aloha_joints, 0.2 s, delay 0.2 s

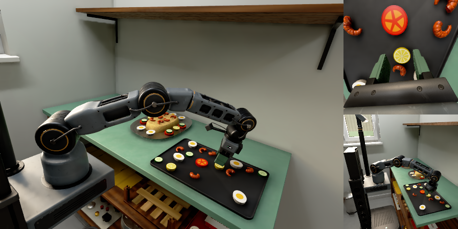R joints 47 61 47 7 86 27, 474 -405 57, -7 25 -96, 97 26 0, 49. Torso joints 471. Base. Camera -196 -584 495, 78 51 -38, 57 -82 8
[0.815, 1.061, 0.819, 0.124, 1.499, 0.472, 0.52, 0.471, 0.000, 0.000, 0.000]

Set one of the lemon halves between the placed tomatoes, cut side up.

[0.808, 1.061, 0.886, 0.127, 1.432, 0.470, 0.49, 0.471, 0.000, 0.000, 0.000]
